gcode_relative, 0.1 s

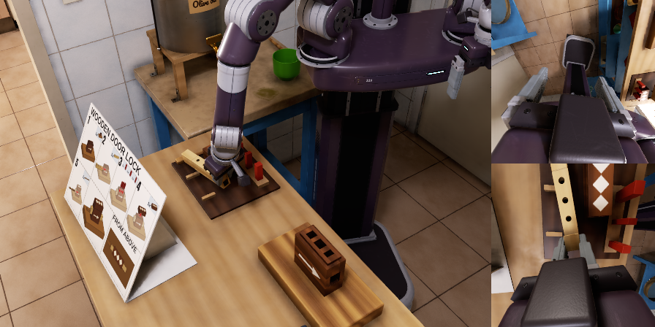R 148 -472 79, -36 -8 -93, -56 82 15, 26. L 267 102 355, 0 0 -100, 0 -100 0, 94. Base. Camera 1125 -513 1012, -73 8 -67, 15 99 -5

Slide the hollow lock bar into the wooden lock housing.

T1 G91 G1 X1.1 Y0.5 Z5.7 A2.2 B-0.4 C3.2 S0.0
